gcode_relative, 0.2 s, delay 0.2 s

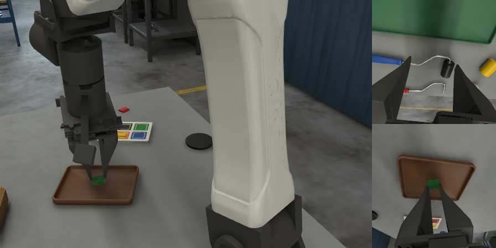R 339 -179 34, 16 -1 -99, 4 100 0, 18. L 400 296 125, 0 3 -100, 3 100 3, 75. Camera -142 -129 370, 81 -33 -48, -38 -93 0

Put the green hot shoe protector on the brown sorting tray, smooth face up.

T1 G91 G1 X1.1 Y0.4 Z-5.0 A0.1 B-0.1 C0.0 S16.2
